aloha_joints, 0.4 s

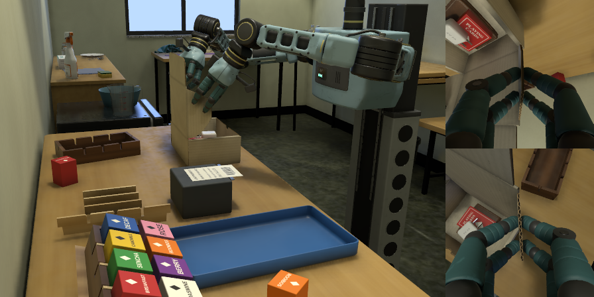R joints 74 43 -57 103 -111 81 -69, 577 -126 982, 49 30 -82, 53 -85 1, 0, tips 18 -7 130, 19 7 130, -19 8 131, -19 -6 130. L joints 100 48 -89 102 -96 64 115, 578 125 982, 49 -31 -82, 53 85 0, 0, tips 19 9 130, 19 -5 130, -19 -6 131, -19 7 131. Torso joints 599. Base. Camera 915 1275 1234, -31 -90 -30, -95 32 1
[1.749, 0.844, -1.558, 1.788, -1.674, 1.119, 2.003, 0.00, 0.019, 0.009, 0.130, 0.019, -0.005, 0.130, -0.019, -0.006, 0.131, -0.019, 0.007, 0.131, 1.299, 0.754, -1.000, 1.798, -1.929, 1.410, -1.204, 0.00, 0.018, -0.007, 0.130, 0.019, 0.007, 0.130, -0.019, 0.008, 0.131, -0.019, -0.006, 0.130, 0.599, 0.000, 0.000, 0.000]

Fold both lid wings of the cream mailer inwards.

[1.813, 0.654, -1.617, 1.831, -1.929, 1.358, 2.750, 0.00, 0.019, -0.004, 0.124, 0.019, 0.012, 0.121, -0.019, 0.013, 0.120, -0.019, -0.010, 0.121, 1.372, 0.581, -1.111, 1.842, -2.220, 1.652, -0.544, 0.00, 0.019, 0.004, 0.125, 0.019, -0.010, 0.121, -0.019, -0.011, 0.120, -0.019, 0.009, 0.122, 0.599, 0.000, 0.000, 0.000]
